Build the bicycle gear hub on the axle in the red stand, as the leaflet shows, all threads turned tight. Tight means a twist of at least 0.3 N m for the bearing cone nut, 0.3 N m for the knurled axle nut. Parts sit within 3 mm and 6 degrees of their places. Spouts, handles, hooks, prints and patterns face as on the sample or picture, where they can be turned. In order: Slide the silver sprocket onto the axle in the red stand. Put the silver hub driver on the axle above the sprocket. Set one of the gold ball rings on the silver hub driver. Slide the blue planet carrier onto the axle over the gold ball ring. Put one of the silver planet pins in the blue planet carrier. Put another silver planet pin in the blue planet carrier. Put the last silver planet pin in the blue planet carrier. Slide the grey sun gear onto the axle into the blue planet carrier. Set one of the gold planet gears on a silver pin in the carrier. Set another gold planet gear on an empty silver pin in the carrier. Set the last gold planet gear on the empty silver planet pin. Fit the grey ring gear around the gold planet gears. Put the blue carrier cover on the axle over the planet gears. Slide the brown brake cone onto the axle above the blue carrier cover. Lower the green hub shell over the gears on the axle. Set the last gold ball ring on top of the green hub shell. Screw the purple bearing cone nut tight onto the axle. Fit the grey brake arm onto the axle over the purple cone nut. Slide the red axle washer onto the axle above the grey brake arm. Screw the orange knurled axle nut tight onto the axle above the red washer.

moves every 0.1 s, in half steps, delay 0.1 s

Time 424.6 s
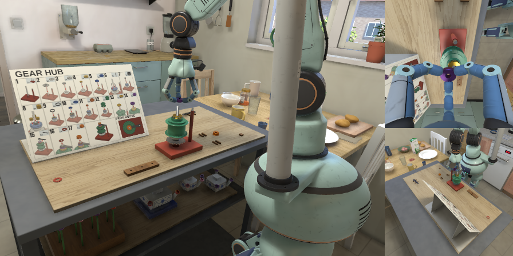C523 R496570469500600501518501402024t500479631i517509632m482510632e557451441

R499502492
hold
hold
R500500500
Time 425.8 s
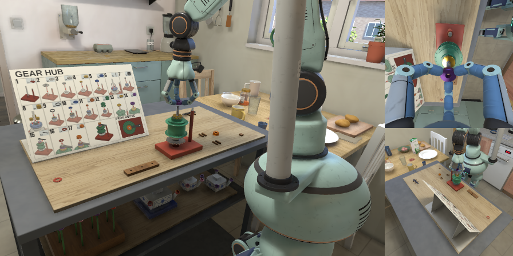C523 R496571466500600500522500403024t500479631i517509632m482510632e557451441

R500512500
R500514500
hold
R500502500
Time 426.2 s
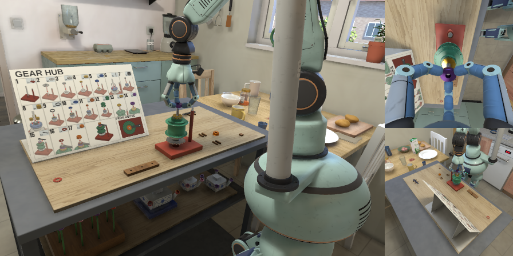C523 R496573466500600501523501403024t500479631i517509632m482510632e555451442

hold
hold
R500506500
R500516500
R500524500
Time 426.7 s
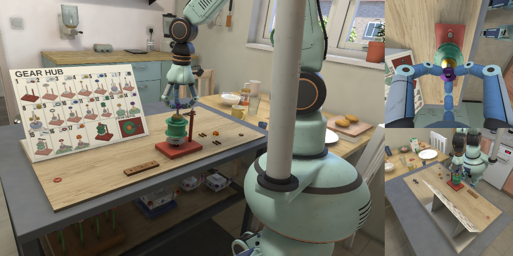C523 R496574466500600501523501403024t500479631i517509632m482510632e555451442

R500526500
R500522500
R502516501
hold
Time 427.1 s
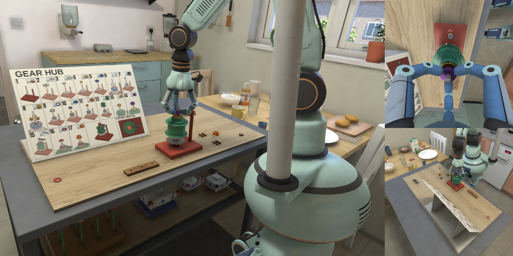C523 R496579466500600501523501403024t500479631i517509632m482510632e551453443

hold
R500504500500542500500
R500504500499586502500
R500504500499602502500
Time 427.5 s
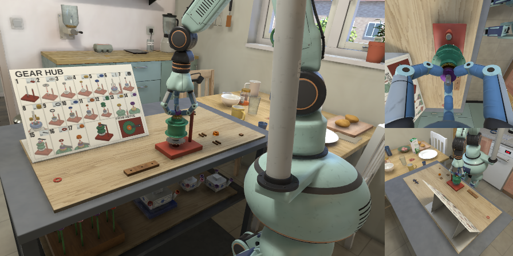C523 R496580466500600501510501401023t500480631i517509631m482509631e551453444

R500504500497604500500
R500502500497604500500
R499502502498604499500
R499504502500606500500
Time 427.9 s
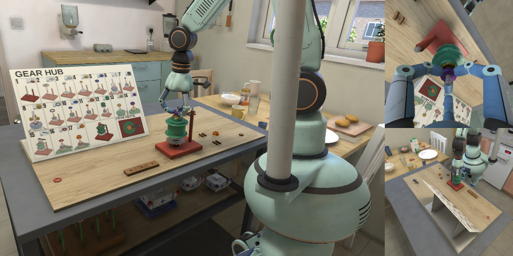C523 R496580466500600500439500421023t500480631i517509631m482510631e551453444

R499502502499606502500
R499502502499606502500
R499502502499602502500
R499502502499604502500
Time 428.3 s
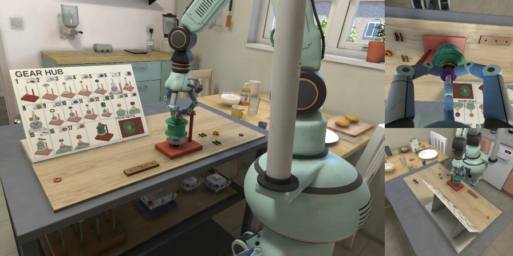C523 R495580466500600501401500487023t500480631i517509631m483510631e551453444

R500502503499604502500
R500502503497604500500
R500502503497602500500
R500502503500604500500
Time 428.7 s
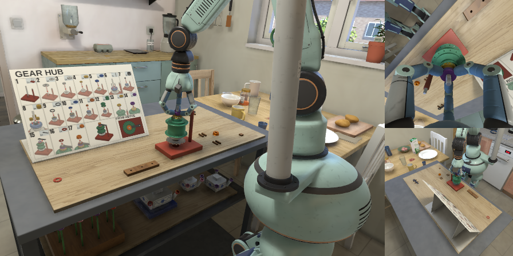C523 R495580466500600500419500559023t500480631i517509631m483510631e551453444

R500502503500604500500
R502502501499604502500
R502502501499606502500t500507498i488496493
R502502501499604502500
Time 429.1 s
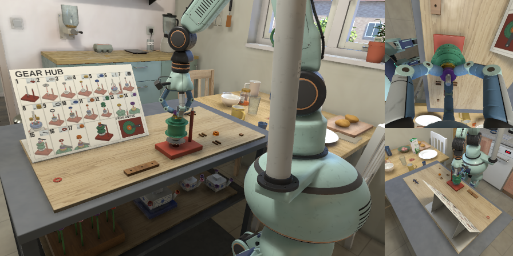C523 R496580466500600501484499599023t500479631i517509631m483509631e551453444

R502502501499602502500
R502502501499604502500
R502502501500604500500
R502502501500606500500
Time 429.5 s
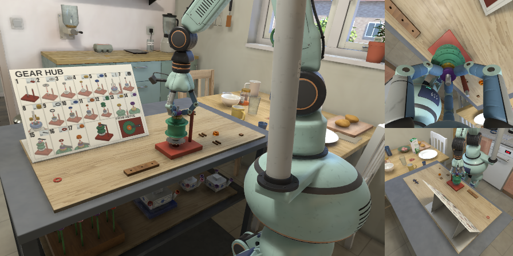C523 R496580466500600500557500582023t500479631i517509631m483509631e551453444

R502502501499604502500
R502502501499604502500
R502502501499596502500
R502502501500562500500
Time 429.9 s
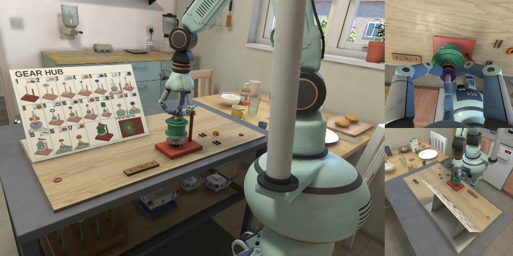C523 R496580466500600500598500518023t500479632i517509631m482509631e551453444

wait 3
Rt500504498i494498497m506497498
Rt500500499i499500500m501500500
Rt500498500i502501500m498501500
Rt500496500i504502500m497502500
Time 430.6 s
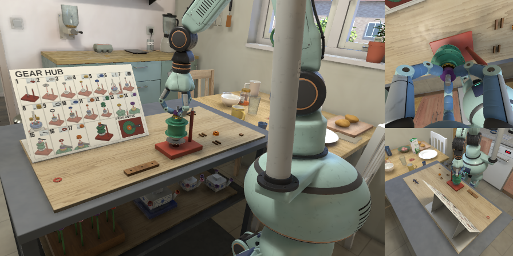C523 R496580466500600501600500491025t500479632i517509631m482509631e551453444

hold
hold
hold
Rt500499501i501501501m499501501
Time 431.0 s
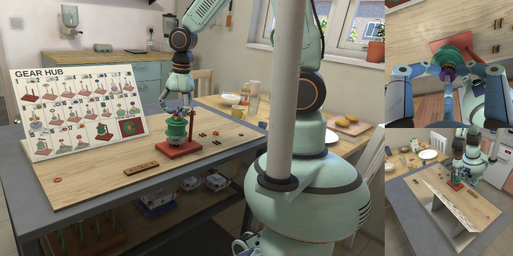C523 R496580466500600501600500491033t500475632i521511631m479511632e551453444

Ri502502501
Rm499502501
hold
Rm499501500
hold
R498500499500476500500
R498500499500434500500
R500500500500404500500
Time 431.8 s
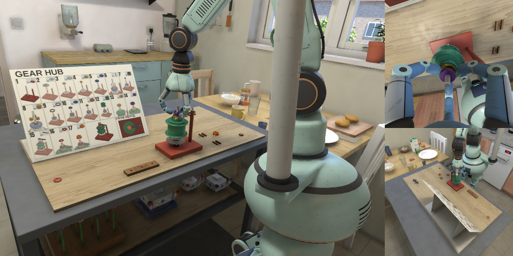C523 R496580466500600501600500499036t500474633i522513632m477513632e551453444

R502500501500392500500
R500500500500392500500
R500500500501394498500
R500500500503392500500
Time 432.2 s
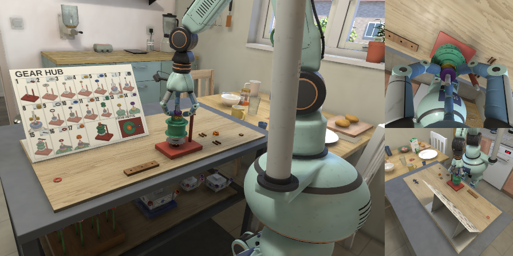C523 R496580466499600500573501569036t500474633i523513632m477513632e551453444

R500500500500392500500
R500500500500392500500
R500500500500390500500
R500500500500390500500
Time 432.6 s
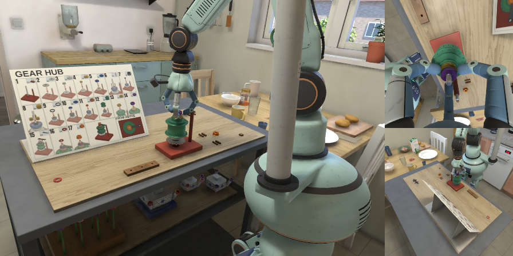C523 R496580466500600500501500600036t500474633i523513632m477513632e551453444

R500500500500394500500
R498500499503392500500
R498500499503392500500
R500500500500390500500
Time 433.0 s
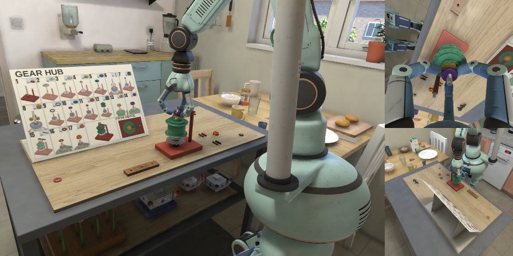C523 R496580466500600500428500569036t500474633i523513632m477513632e551453444

R500500500500392500500
R500500500500390500500
R500498500503392500500
R500500500503394500500
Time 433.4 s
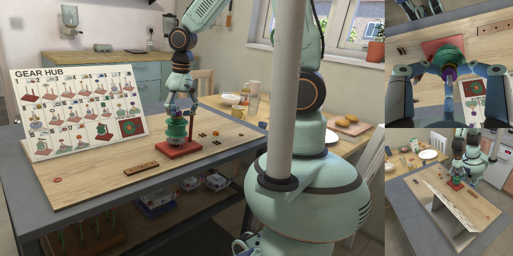C523 R496580466500600499400500493036t500474633i523513632m477513632e551453444

R500500500500394500500
R500500500500392500500
R500500500502390501500
R500500500503390500500
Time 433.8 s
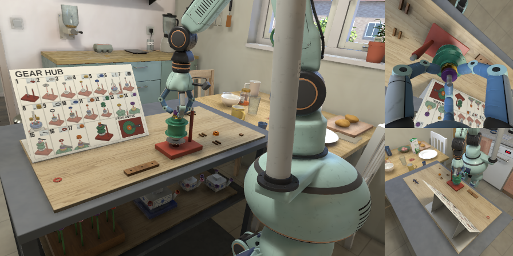C523 R496580466500600499435500424036t500474633i523513632m477513632e551453444

R500500500501392498500
R498500499500392500500
R500500500500392500500
R500498500502390501500
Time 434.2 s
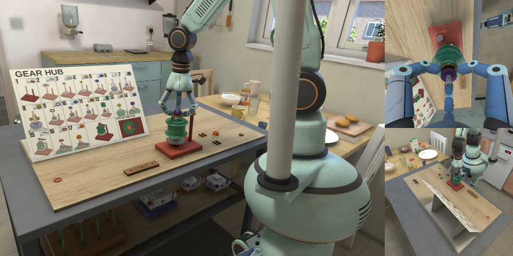C523 R496580466500600500511499401036t500474633i523513632m477513632e551453444

R500500500502394501500
R500500500500416500500
R500500500500460500500
hold
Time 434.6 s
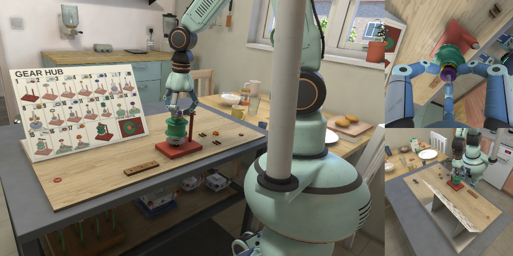C523 R496580466500600499576500435036t500474633i523513632m477513632e551453444

hold
Rt500505500i496498500m504498500
hold
Rt500505500m504498500
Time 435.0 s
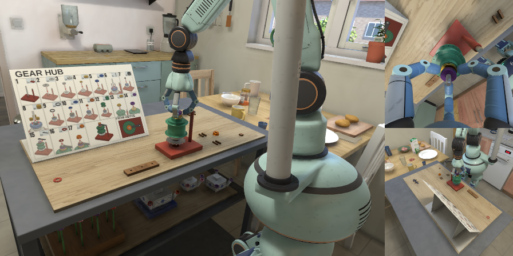C523 R496580466500600500579500439035t500475633i522513632m478513632e551453444

Rt500503500i496498500m504498500
Rt500498500i496498501m504497500
Rt500499500i500500501m500499500
Rt500502498i497498498m504498497
Rt500506496i493496494m508496494
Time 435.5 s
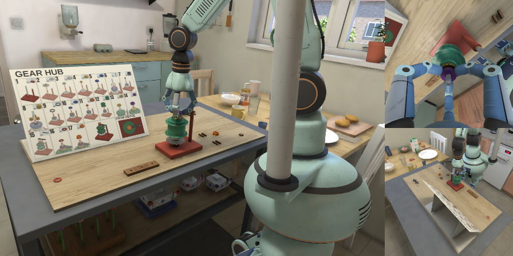C523 R496580466500600500579500439027t500477633i518510633m481510633e551453444

Rt500508495i490494492m511494492
Ri490495494m510494494
Rt500506497i491495495
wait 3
R500498500500544500500
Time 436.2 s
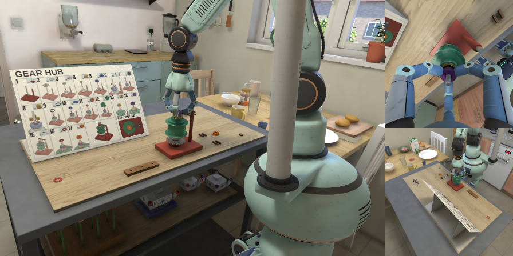C523 R496580466500600500579500439024t500480631i517510631m482510632e551453444

R500498500500590500500
R500500500498606499500
R500500500498608499500
R500498500500608500500
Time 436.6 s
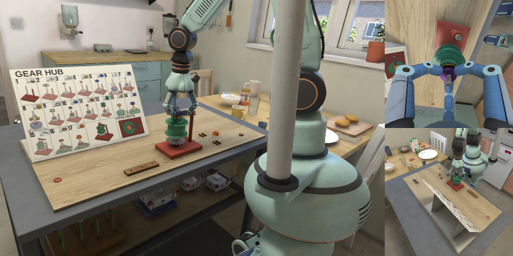C523 R496580466500600500527500404024t500480631i518509632m483510632e551453444

R501498498500610500500
R503500500499610502500i490497494
R503500500497610500500
R501498498498610499500
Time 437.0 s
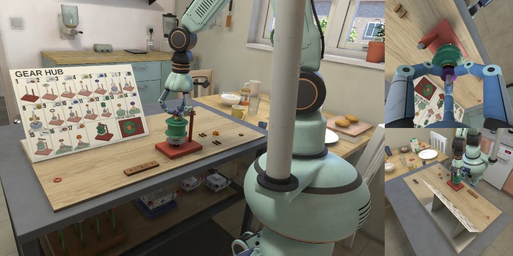C523 R496580466500600500448500415024t500480631i517509631m482510632e551453444

R501500498498608499500
R501500498500608500500
R501498498500610500500
R501498498499608502500
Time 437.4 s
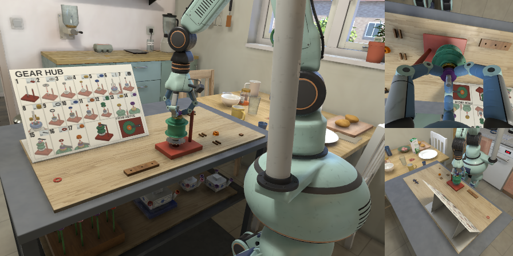C523 R496580466500600500402500479024t500480631i517510631m482510632e550453444

R501500498499610502500
R501500498500608500500
R501498498498610499500
R501498498497610500500
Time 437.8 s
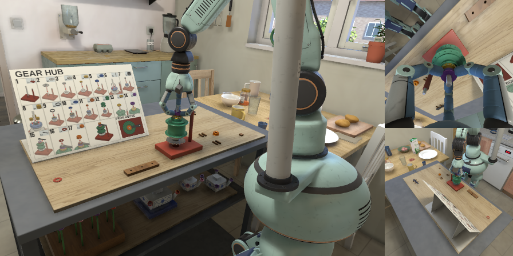C523 R496580466500600500418500558024t500480631i517510632m482510632e550453444

R501500498499608502500
R500500497500608500500i491496495m511495493
R500498497500608500500
R500498500500608500500
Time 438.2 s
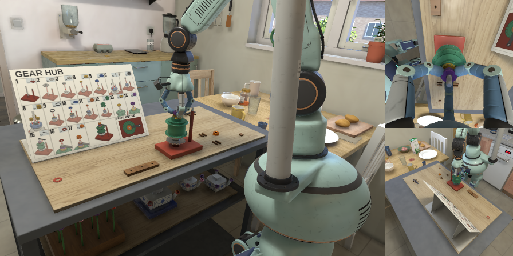C523 R496580466500600500486500599024t500480631i517510632m483511632e550453444

R498500499499610502500
R498500499499608502500
R500498500500608500500
R500500500500610500500
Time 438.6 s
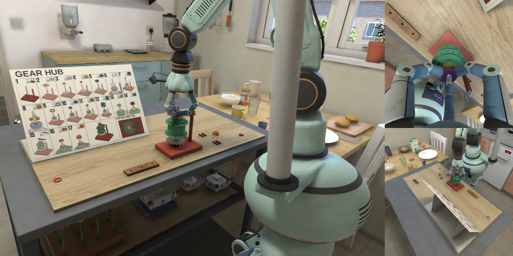C523 R496580466500600500563500578024t500480631i518510632m483511632e550453444

R500500500500610500500i489497494
R501498498500608500500
R501500498499602502500
R500500500499562502500
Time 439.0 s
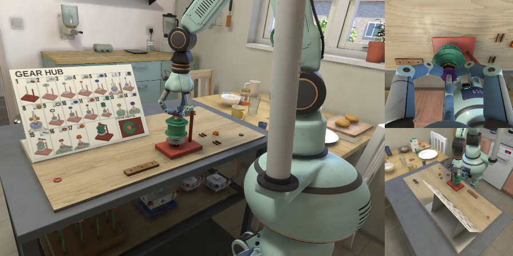C523 R496581466500600500600500507024t500480631i518510632m483511632e550453444

R500498500498522499500
Rt500504498i491498495m508495495
hold
Rt500502499i494499497m505497497
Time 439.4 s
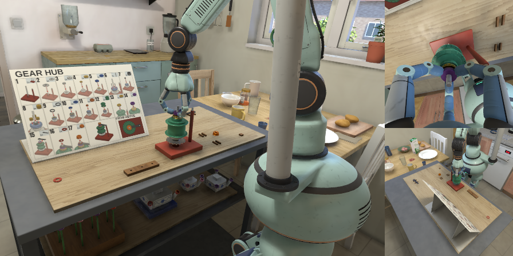C523 R496581466500600499599500488024t500480631i517510632m483510632e550453444

Rt500501499i498499499m502499499
Rt500499500i501500500m500501500
Rt500497500i503501500m498502500
Rt500496500i503502500m497502500
hold
Rm498501500
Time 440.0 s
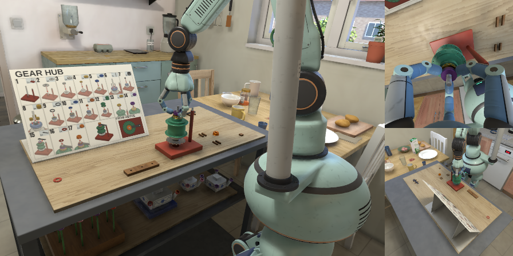C523 R496580466500600499599500489031t500476632i521512632m480512632e550453444

Rt500499500i501501500m498500500
Ri501501500m498500500
Rt500499500
Rt500499501
Ri501500500
hold
R500500500500492500500
R500500500502454501500
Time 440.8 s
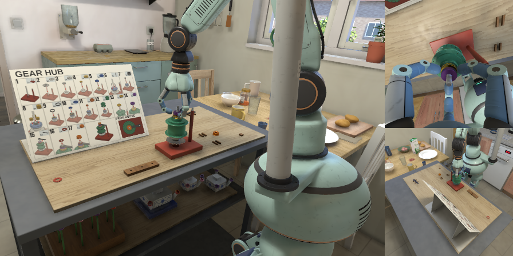C523 R496580466500600499599500489036t500474633i523513632m477513632e550453444

R500500500502414501500
R501500498501396498500
R500500500501394498500
R500500500501392498500
